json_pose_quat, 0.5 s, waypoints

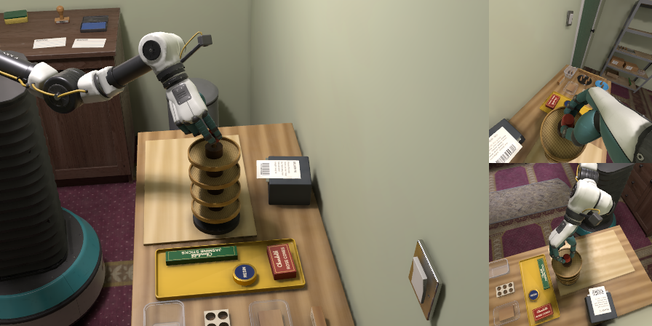R 600 -631 279, 43 -3 -90, -5 -100 1, 21, tips 15 26 124, 24 62 125, 7 64 125, -10 42 56, -22 42 51. Base. Camera 350 -1749 1095, 22 75 -62, 96 -28 0
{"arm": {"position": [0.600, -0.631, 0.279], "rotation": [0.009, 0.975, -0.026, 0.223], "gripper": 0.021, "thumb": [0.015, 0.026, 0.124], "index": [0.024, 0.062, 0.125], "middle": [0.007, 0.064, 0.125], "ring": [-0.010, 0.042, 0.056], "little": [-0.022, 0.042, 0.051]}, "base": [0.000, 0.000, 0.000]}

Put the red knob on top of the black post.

{"arm": {"position": [0.600, -0.631, 0.269], "gripper": 0.006, "thumb": [0.016, 0.038, 0.121], "index": [0.023, 0.056, 0.123], "middle": [0.006, 0.058, 0.123], "ring": [-0.011, 0.042, 0.056], "little": [-0.021, 0.042, 0.051]}}
